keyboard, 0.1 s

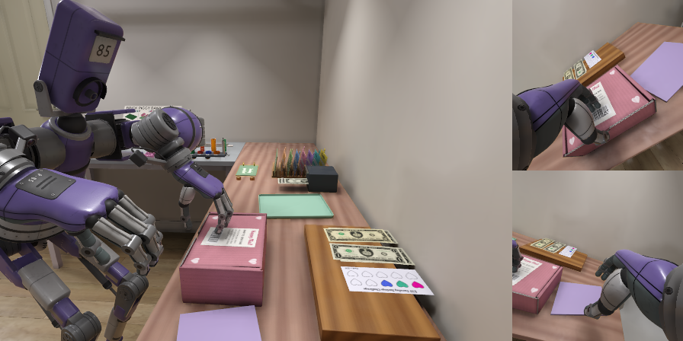R -164 199 302, 29 93 23, 95 -25 -21, 64, tips 15 8 125, 21 86 125, 4 87 126, -13 87 122. L -114 285 536, -6 100 1, -99 -7 9, 50, tips 15 -14 124, 22 -79 125, 4 -79 125, -12 -80 122. Base. Camera 1170, 0 29 96, 100 0 0

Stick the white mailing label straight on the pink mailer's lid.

R> x1 L> d17 s1
